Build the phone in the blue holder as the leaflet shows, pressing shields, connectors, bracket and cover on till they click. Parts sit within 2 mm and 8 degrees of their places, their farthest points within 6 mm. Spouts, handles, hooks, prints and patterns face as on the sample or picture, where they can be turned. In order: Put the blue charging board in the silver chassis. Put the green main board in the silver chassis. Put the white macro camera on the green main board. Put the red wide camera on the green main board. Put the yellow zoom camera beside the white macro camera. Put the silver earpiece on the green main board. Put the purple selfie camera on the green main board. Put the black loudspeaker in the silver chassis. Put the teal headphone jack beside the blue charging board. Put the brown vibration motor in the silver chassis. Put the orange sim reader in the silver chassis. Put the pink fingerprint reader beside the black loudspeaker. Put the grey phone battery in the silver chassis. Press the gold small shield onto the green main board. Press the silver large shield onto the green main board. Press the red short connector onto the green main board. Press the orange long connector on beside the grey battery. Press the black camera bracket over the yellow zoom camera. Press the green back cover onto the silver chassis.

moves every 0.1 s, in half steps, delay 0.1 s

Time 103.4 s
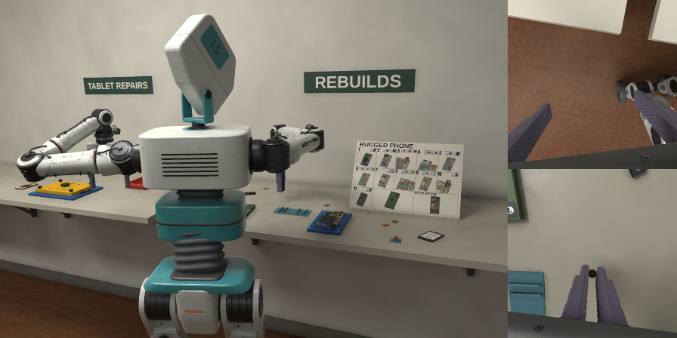C514 R528645715500600500551499586012e553575646 L360615650500600500599500490128e319580595

R563494399499552502500
R566498393497554501500e593492407
R565500391497556501500e581492404
R567502390497556501500
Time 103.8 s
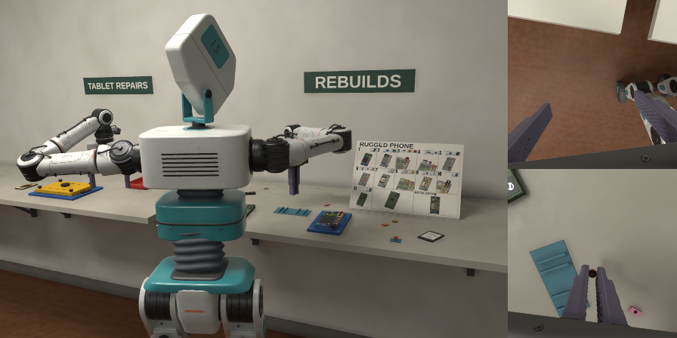C514 R542643693500600501581500559012e575573629 L360615650500600500599500490128e319579595

R569502390497556501500
R567502392497554501500
R567502392497554501500
R567502390498556499500
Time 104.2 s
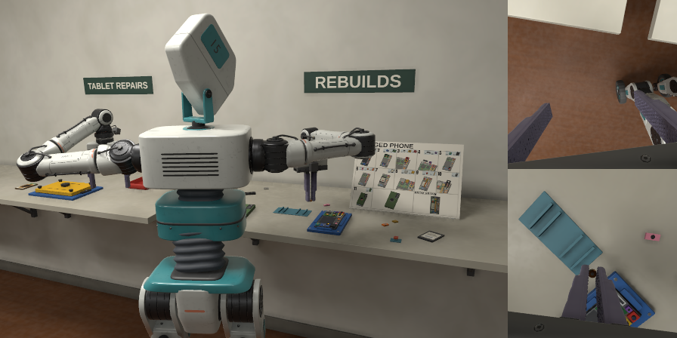C514 R556643669500600501598500521012e589573605 L360615650500600500599500490128e319579595

R567506390498556499500
R565512395497554501500
R557520409497550501500
R544524428498544499500
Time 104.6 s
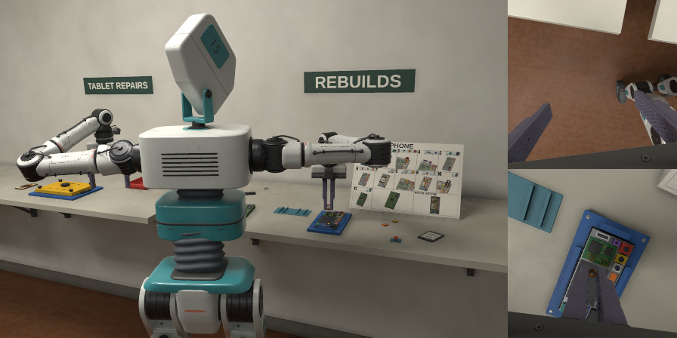C514 R570645646500600501598501479012e594574577 L360615650500600500599500490128e319579595

R528520455498530499500
R514512478498516499500
R506506492
hold
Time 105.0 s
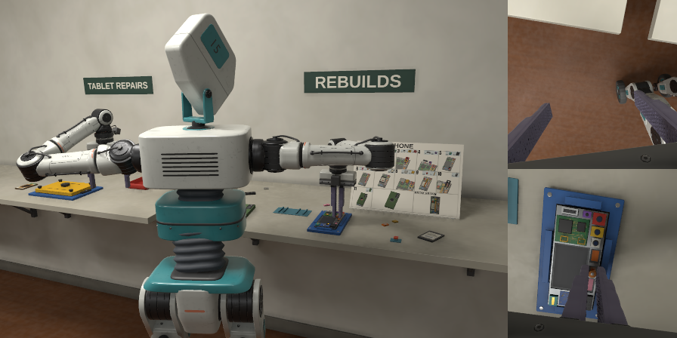C514 R576649637500600500592500460012e592574564 L360615650500600500599500490128e319579595

hold
hold
R499506502
R499514502
R500516500
